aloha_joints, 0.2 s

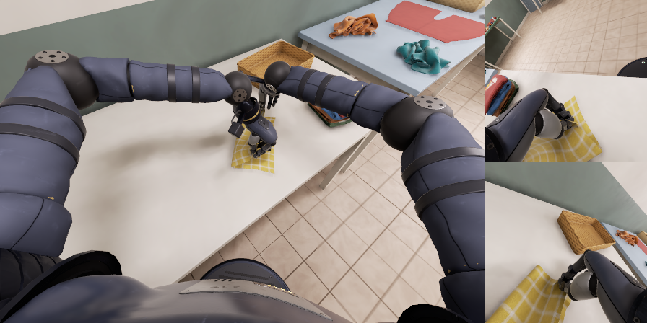R joints 83 7 -97 60 -124 54 -117, 705 21 68, 2 8 -100, 100 7 2, 0, tips 15 41 124, 21 47 125, 8 50 127, -13 47 122, -28 49 109. L joints 91 26 -104 96 100 -54 -23, 482 19 68, -3 22 -97, -3 97 22, 0, tips 12 -42 124, 21 -47 125, 5 -50 127, -13 -47 122, -27 -49 110. Torso joints 655. Base. Head 8 56. Camera 121 10 554, 55 8 -83, 14 -99 0
[1.587, 0.458, -1.817, 1.668, 1.749, -0.943, -0.406, 0.00, 0.012, -0.042, 0.124, 0.021, -0.047, 0.125, 0.005, -0.050, 0.127, -0.013, -0.047, 0.122, -0.027, -0.049, 0.110, 1.455, 0.128, -1.696, 1.040, -2.157, 0.945, -2.035, 0.00, 0.015, 0.041, 0.124, 0.021, 0.047, 0.125, 0.008, 0.050, 0.127, -0.013, 0.047, 0.122, -0.028, 0.049, 0.109, 0.655, 0.000, 0.000, 0.000, 0.141, 0.976]

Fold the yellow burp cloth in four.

[1.586, 0.400, -1.849, 1.644, 1.723, -0.928, -0.366, 0.00, 0.020, -0.074, 0.106, 0.019, -0.029, 0.116, 0.005, -0.037, 0.120, -0.013, -0.047, 0.122, -0.027, -0.049, 0.109, 1.436, 0.157, -1.701, 1.057, -2.166, 0.929, -2.023, 0.00, 0.020, 0.074, 0.107, 0.019, 0.029, 0.116, 0.005, 0.037, 0.120, -0.013, 0.047, 0.122, -0.028, 0.049, 0.109, 0.657, 0.000, 0.000, 0.000, 0.141, 0.976]
